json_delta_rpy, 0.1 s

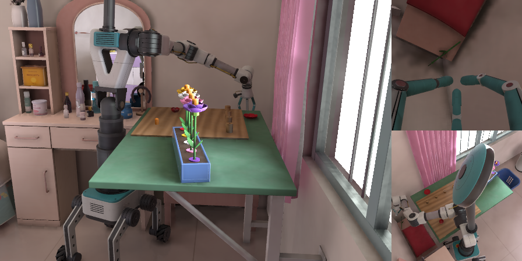R 685 -517 684, 25 2 -97, 91 33 24, 14, tips 0 -14 200, 12 7 199, -12 7 199. Base. Camera -1479 -1122 1253, 88 39 -28, 41 -91 2

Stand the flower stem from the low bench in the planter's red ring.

{"arm": {"position": {"x": -0.5, "y": -0.3, "z": -7.6}, "grip": 0.09}}
